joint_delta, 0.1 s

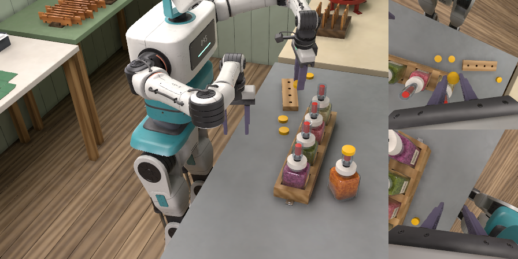R joints 98 31 -97 133 -87 83 -7, 286 -86 119, 1 0 -100, -95 -32 -1, 60. L joints 97 35 -89 101 98 -103 -85, 432 171 181, -8 13 -99, -48 87 15, 37. Torso joints 402. Base. Camera 744 -1269 1096, -37 71 -61, 91 41 -8

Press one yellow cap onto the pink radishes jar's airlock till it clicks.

R489505487512482493507500 L551404461385539506477490 B500500500
